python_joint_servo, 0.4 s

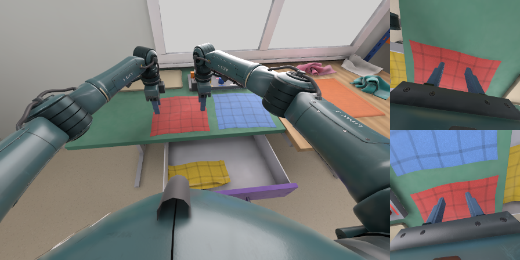R joints 82 5 -81 39 -102 89 -57, 619 -90 833, 0 0 -100, -100 -1 0, 49. L joints 77 7 -68 42 -115 94 122, 618 105 832, 0 0 -100, 100 1 0, 49. Torso joints 318. Base. Head -6 49. Camera 107 -8 1243, 66 -7 -75, -10 -100 0
right.servo_j([1.424, 0.096, -1.409, 0.689, -1.775, 1.549, -1.002])
right.gripper.move(0.049)
left.servo_j([1.337, 0.120, -1.179, 0.737, -2.000, 1.634, 2.133])
left.gripper.move(0.049)
torso.move(0.318)
base.move(0.000, 0.000, 0.000)
head.move(-0.100, 0.849)

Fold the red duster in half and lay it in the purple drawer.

right.servo_j([1.388, 0.033, -1.421, 0.546, -1.783, 1.489, -1.081])
left.servo_j([1.312, 0.079, -1.193, 0.634, -2.013, 1.565, 2.092])
head.move(-0.099, 0.849)
